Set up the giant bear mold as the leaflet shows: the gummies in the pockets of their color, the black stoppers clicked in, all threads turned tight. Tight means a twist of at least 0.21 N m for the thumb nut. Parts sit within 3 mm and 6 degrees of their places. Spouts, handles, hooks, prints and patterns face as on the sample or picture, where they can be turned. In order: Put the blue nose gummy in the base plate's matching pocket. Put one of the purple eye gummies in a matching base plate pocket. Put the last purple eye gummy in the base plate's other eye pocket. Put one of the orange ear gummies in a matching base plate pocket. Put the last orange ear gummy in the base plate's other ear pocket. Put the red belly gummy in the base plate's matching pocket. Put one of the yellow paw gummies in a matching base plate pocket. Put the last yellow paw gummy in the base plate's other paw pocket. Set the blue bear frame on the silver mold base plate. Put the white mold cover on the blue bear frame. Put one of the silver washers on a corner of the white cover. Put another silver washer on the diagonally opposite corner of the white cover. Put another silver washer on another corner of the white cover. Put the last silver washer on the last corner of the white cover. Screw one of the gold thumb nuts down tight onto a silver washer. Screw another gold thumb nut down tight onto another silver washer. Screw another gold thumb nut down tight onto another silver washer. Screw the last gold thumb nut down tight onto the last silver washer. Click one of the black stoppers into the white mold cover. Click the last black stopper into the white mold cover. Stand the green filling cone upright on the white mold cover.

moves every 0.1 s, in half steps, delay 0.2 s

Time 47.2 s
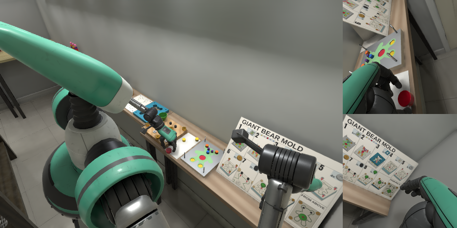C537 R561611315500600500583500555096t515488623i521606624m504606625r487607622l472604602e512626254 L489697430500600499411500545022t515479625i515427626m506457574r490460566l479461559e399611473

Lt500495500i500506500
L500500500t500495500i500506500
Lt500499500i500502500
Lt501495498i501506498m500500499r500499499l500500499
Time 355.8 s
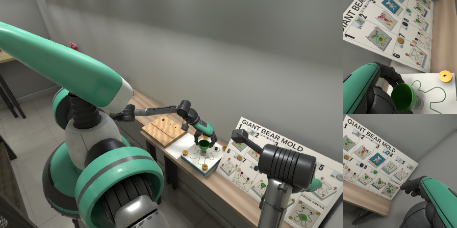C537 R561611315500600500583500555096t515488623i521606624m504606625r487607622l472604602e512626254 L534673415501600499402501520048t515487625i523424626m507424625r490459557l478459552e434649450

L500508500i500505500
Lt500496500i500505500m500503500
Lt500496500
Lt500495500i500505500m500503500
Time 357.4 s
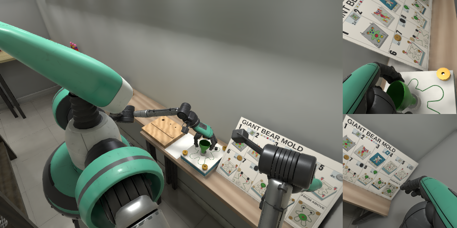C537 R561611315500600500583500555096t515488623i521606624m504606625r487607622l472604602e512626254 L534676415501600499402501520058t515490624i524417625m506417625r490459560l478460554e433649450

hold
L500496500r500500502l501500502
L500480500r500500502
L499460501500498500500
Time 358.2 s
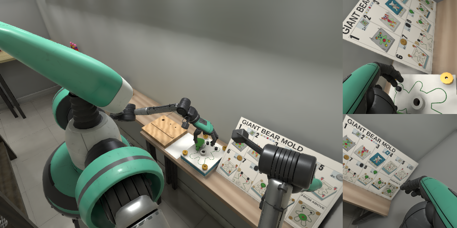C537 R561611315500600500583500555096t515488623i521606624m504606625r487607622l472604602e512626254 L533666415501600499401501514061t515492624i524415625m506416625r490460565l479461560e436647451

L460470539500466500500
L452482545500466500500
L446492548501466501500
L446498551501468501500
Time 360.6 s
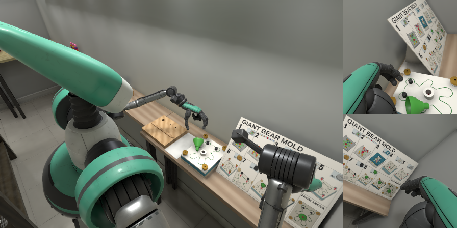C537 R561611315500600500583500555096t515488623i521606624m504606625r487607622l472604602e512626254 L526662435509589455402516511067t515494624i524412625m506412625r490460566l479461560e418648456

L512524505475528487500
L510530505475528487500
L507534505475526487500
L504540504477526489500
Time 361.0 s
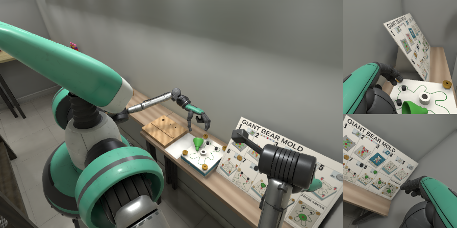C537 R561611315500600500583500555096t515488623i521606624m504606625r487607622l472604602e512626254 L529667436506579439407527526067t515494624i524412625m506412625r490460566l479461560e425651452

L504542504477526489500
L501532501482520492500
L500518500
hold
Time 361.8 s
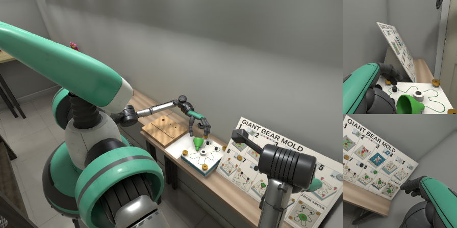C537 R561611315500600500583500555096t515488623i521606624m504606625r487607622l472604602e512626254 L530675436500567426416540536067t515494624i524412625m506412625r490460566l479461560e436651447

L500512497
L499524493
L498534491
L499532493499500501500
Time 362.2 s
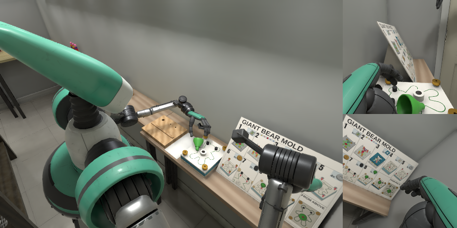C537 R561611315500600500583500555096t515488623i521606624m504606625r487607622l472604602e512626254 L530677436500567426416540536067t515494624i524412625m506412625r490460566l479461560e436651447

L500528494
L500522494
L499514496
hold
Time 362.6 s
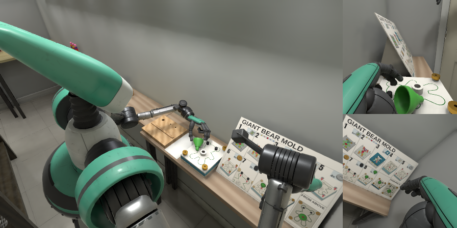C537 R561611315500600500583500555096t515488623i521606624m504606625r487607622l472604602e512626254 L530683434499566425415540536067t515494624i524412625m506412625r490460566l479461560e437652445

hold
Lt500497500i499504500m500503500
Lt500494500i499506500m500505500
Li500506500
Lt500495500i500506500m500505500
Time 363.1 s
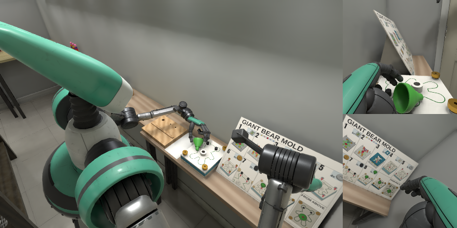C537 R561611315500600500583500555096t515488623i521606624m504606625r487607622l472604602e512626254 L530683434499567425415539536062t515492624i524416625m506414625r490460566l479461560e437652445

Lt500496500i500505500m500505500
Lt500496500i500505500m500505500
Lt500496500i500500501m500505500
Lt500501500m500505500
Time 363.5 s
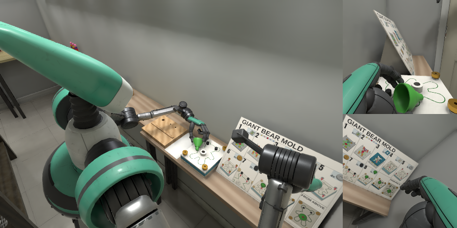C537 R561611315500600500583500555096t515488623i521606624m504606625r487607622l472604602e512626254 L530683434499567425415539536052t515487624i524421625m506420625r490460566l479461560e437652445

Lt501500500m501500500
Lt500495500i500503500m500501500l500500499
L500496500t500491499i500505499m500502499r500500497l500500497
L500486500
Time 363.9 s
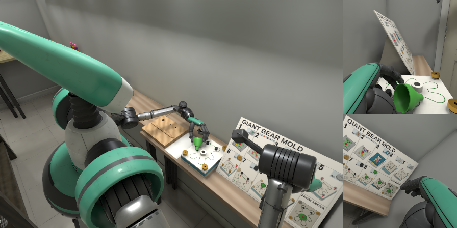C537 R561611315500600500583500555096t515488623i521606624m504606625r487607622l472604602e512626254 L530683434499567425415539536051t515488624i524420626m506422625r490460566l479461560e437652445

L500474500m500504499
L500464497504500499500i499504500r500500497l501500498
L500460494507498499500l501499498
L502464487518494500500r500500497l501499498
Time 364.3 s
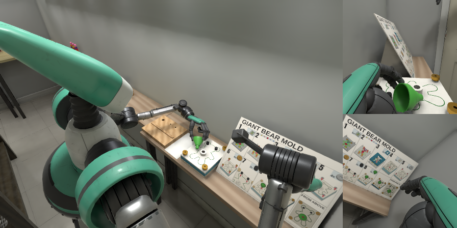C537 R561611315500600500583500555096t515488623i521606624m504606625r487607622l472604602e512626254 L530679434499567426416539536049t515486624i524421625m506422625r490460562l479461557e436652446

L502470482530490500500t501493500r500500497l500500498e459500520
L501474475535488501500
L501478475535486501500r499499498l500499498
L504480475537486499500
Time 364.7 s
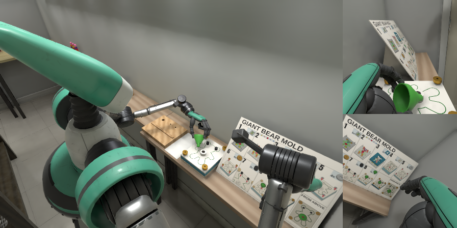C537 R561611315500600500583500555096t515488623i521606624m504606625r487607622l472604602e512626254 L530673431503579439413532538049t515486624i523421626m506422625r491460559l479460554e429652449

L504482475537488499500
L503482473535488501500
L503486473535488501500r500498499l500500499
L504488472536488498500
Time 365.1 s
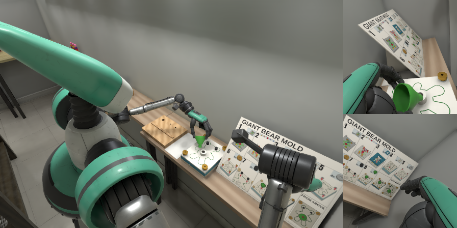C537 R561611315500600500583500555096t515488623i521606624m504606625r487607622l472604602e512626254 L531670427508592462410523537049t515486625i523421626m506422625r490459558l479459553e425651452

L504490472537488499500
L504492472537488499500
L506494471535488501500
L506496471535488501500
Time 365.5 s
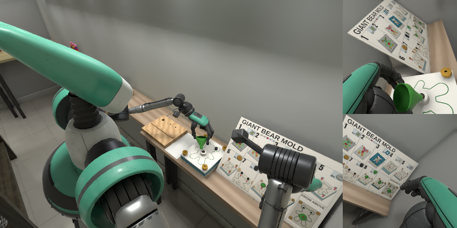C537 R561611315500600500583500555096t515488623i521606624m504606625r487607622l472604602e512626254 L532669422510599487407514533049t515486625i523421626m506422625r490457557l478459552e426649454

L504500472537486499500
L504500472537486499500
L506504473537488499500
L506508476537488499500
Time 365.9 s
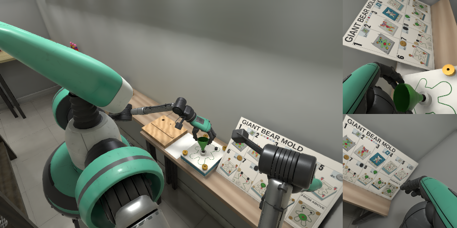C537 R561611315500600500583500555096t515488623i521606624m504606625r487607622l472604602e512626254 L533669417510599513404506527049t515486625i523421626m506422625r490457557l478459552e432649451

L504514483535488501500
L500510492523492501500
hold
hold
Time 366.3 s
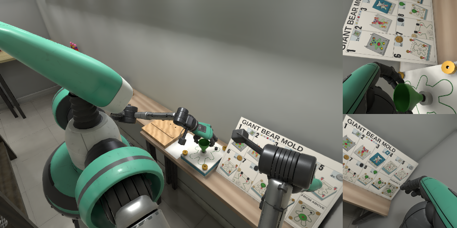C537 R561611315500600500583500555096t515488623i521606624m504606625r487607622l472604602e512626254 L534670414508593535402501520049t515486625i524421626m506422625r490457557l478459552e438649448

L500498500
hold
L501502499
L500506497t499492499i500504499
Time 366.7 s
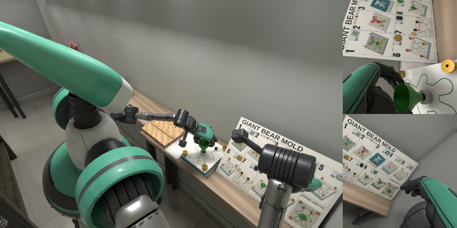C537 R561611315500600500583500555096t515488623i521606624m504606625r487607622l472604602e512626254 L534670414508593536402501520049t515486625i524421626m506422625r490457557l478459552e438649448

L499508499
L500508500
L499508501
L500508500
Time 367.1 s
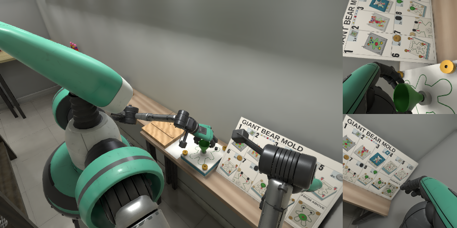C537 R561611315500600500583500555096t515488623i521606624m504606625r487607622l472604602e512626254 L534672414508593536402501520049t514486624i524422625m506422625r490457557l478459552e438649447

L500508500
L500504500t501493500i500505500m500504500
hold
hold
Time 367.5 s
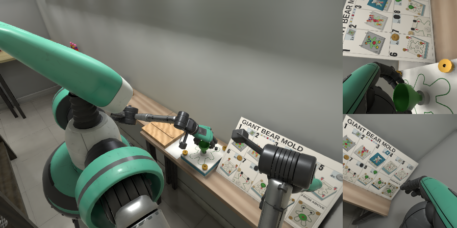C537 R561611315500600500583500555096t515488623i521606624m504606625r487607622l472604602e512626254 L534673414508593536402501520048t514485624i524422625m506423625r490457557l479459552e437650447

hold
L500506500t501492499m500505499
L500512500
L500516500
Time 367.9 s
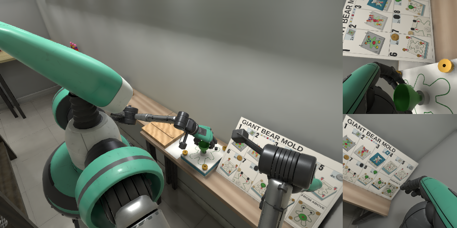C537 R561611315500600500583500555096t515488623i521606624m504606625r487607622l472604602e512626254 L534674414508593536402501520047t514485625i524423625m506423626r490457557l479459552e437650447

L500516500
hold
hold
hold
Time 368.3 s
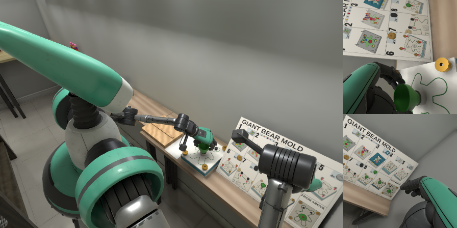C537 R561611315500600500583500555096t515488623i521606624m504606625r487607622l472604602e512626254 L534676414508593536402501520048t515486625i524423625m506423626r490457557l479459552e437651447

Lt500495500i499502500m500502500
Lt500501500i500501500m500501500
Li500499500m500499500
Lt500501500i500498500m500498500
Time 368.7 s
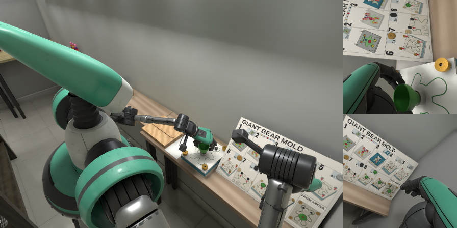C537 R561611315500600500583500555096t515488623i521606624m504606625r487607622l472604602e512626254 L534676414508593536402501520050t514488625i524423626m506423626r490457557l479459552e437651447

Lt500502500i500497500m500497500
Lt500503500i500497500m500497500
Lt500506500i500492500m500492500r500500502l500501502
Lt501504500i500494500r500500504l500502505
Lr500502506
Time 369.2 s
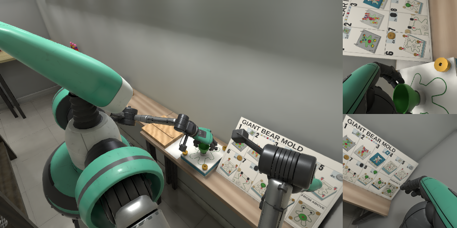C537 R561611315500600500583500555096t515488623i521606624m504606625r487607622l472604602e512626254 L534677414508593536402501520057t514491625i524418626m506418626r490457557l479459552e437651447

Li499499500r500501504
L500486500l500500502
L500466500r500500502
L497444503496494498500t500499500r500500502l501500502
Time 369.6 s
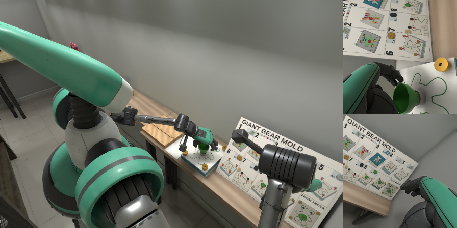C537 R561611315500600500583500555096t515488623i521606624m504606625r487607622l472604602e512626254 L534676414508593536402501520065t515493625i524414626m506413626r490459563l478461557e437651447

L494432508489484499500
L486432518482474500500r500501501l501500502
L476448527479470500500r500501501l500500501
L467466538477468499500e476498516
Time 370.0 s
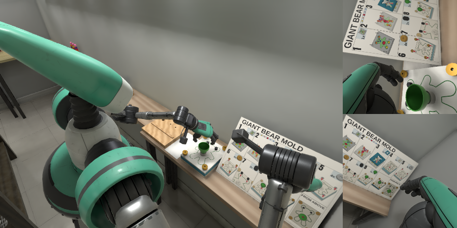C537 R561611315500600500583500555096t515488623i521606624m504606625r487607622l472604602e512626254 L532664415506595530401502511064t515493625i523414626m506413626r490459565l479461559e439648448

L459480547477468499500
L455488551477470499500r500500501
L450494552477470499500
L450498552477470499500
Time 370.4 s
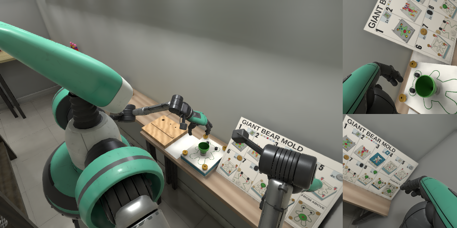C537 R561611315500600500583500555096t515488623i521606624m504606625r487607622l472604602e512626254 L525659424502599514401503488064t515493625i523414626m506413626r490460566l479461559e432649451

L452500548479472500500
L465500536484480501500
L483500517493490501500
hold
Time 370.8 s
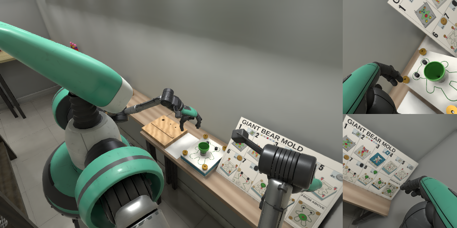C537 R561611315500600500583500555096t515488623i521606624m504606625r487607622l472604602e512626254 L515659433501600499405501469064t515493625i523414626m506413626r490460566l479461559e421651453

L500500500
hold
hold
hold
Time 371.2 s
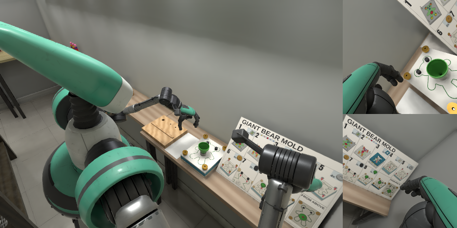C537 R561611315500600500583500555096t515488623i521606624m504606625r487607622l472604602e512626254 L515659433501600499405500469064t515493625i523414626m506413626r490460566l479461559e421651453

hold
hold
hold
hold
hold
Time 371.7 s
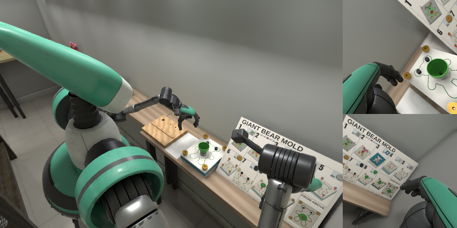C537 R561611315500600500583500555096t515488623i521606624m504606625r487607622l472604602e512626254 L515659433501600499405500469064t515493625i523414626m506413626r490460566l479461559e421651453

hold
hold
hold
hold
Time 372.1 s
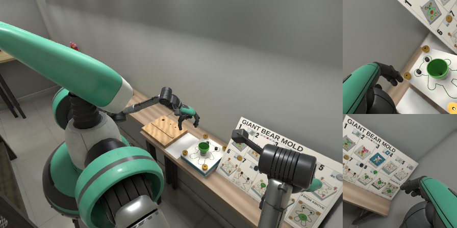C537 R561611315500600500583500555096t515488623i521606624m504606625r487607622l472604602e512626254 L515659433501600499405500469064t515493625i523414626m506413626r490460566l479461559e421651453

done
